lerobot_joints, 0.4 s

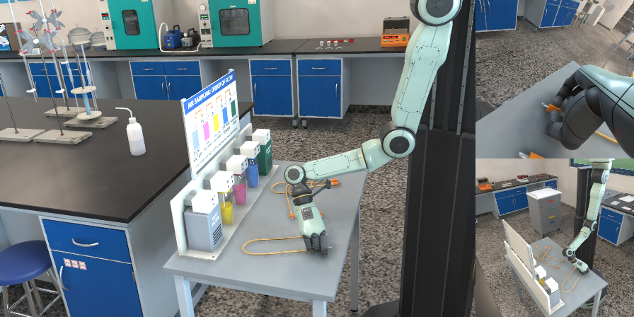R joints 54 6 69 34 -93 -99, 352 -187 0, -15 14 -98, 70 72 0, 0, tips 23 43 128, 25 69 131, 8 53 80, -13 49 71. Torso joints 832. Base. Camera 1372 593 895, -61 -69 -39, -72 69 -9
{"j1.pos": 53.9, "j2.pos": 5.8, "j3.pos": 69.0, "j4.pos": 34.4, "j5.pos": -92.8, "j6.pos": -99.5, "grip.pos": 0, "thumb_x.pos": 22.9, "thumb_y.pos": 42.8, "thumb_z.pos": 128.0, "index_x.pos": 25.2, "index_y.pos": 69.0, "index_z.pos": 130.7, "middle_x.pos": 7.8, "middle_y.pos": 52.7, "middle_z.pos": 80.1, "ring_x.pos": -13.2, "ring_y.pos": 48.9, "ring_z.pos": 71.5, "t1.pos": 832.2, "forward.pos": 0.0, "left.pos": 0.0, "turn_left.pos": 0.0}

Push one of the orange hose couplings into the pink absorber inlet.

{"j1.pos": 53.9, "j2.pos": 5.3, "j3.pos": 71.1, "j4.pos": 34.4, "j5.pos": -94.1, "j6.pos": -98.7, "grip.pos": 0, "thumb_x.pos": 24.7, "thumb_y.pos": 64.4, "thumb_z.pos": 115.6, "index_x.pos": 28.8, "index_y.pos": 47.1, "index_z.pos": 116.1, "middle_x.pos": 7.8, "middle_y.pos": 53.2, "middle_z.pos": 76.2, "ring_x.pos": -13.2, "ring_y.pos": 50.4, "ring_z.pos": 67.7, "t1.pos": 832.3, "forward.pos": 0.0, "left.pos": 0.0, "turn_left.pos": 0.0}
